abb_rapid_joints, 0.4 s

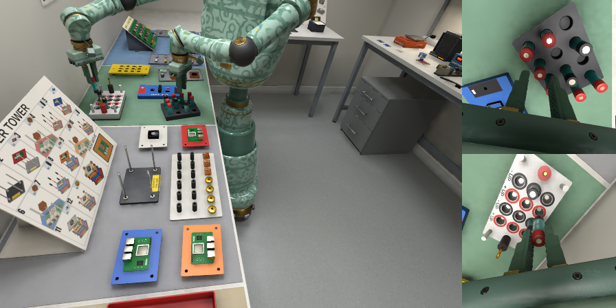R joints 73 45 -75 66 -135 103 -98, 545 -368 1002, -1 0 -100, 100 -6 -1, 17. L joints 68 -9 -96 87 99 -106 52, 301 -123 957, 0 0 -100, 98 18 0, 28. Torso joints 441. Base. Camera 1085 573 1488, -67 -35 -65, -53 84 9
T_ROB_R: MoveAbsJ [72.7,44.7,-75.0,66.4,-135.0,102.5,-98.3], vmax, fine, tool0;
T_ROB_R: g_MoveTo 16.7;
T_ROB_L: MoveAbsJ [67.9,-8.9,-95.6,87.2,98.9,-106.3,52.1], vmax, fine, tool0;
T_ROB_L: g_MoveTo 27.8;
Set_torso [440.9];
Set_base [0.0,0.0,0.0];

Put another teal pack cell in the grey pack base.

T_ROB_R: MoveAbsJ [68.2,43.3,-72.3,64.1,-136.7,99.2,-98.1], vmax, fine, tool0;
T_ROB_R: g_MoveTo 9.0;
T_ROB_L: MoveAbsJ [66.0,-9.0,-96.1,85.1,96.4,-104.8,50.0], vmax, fine, tool0;
Set_torso [440.0];
Set_base [0.1,0.0,0.0];
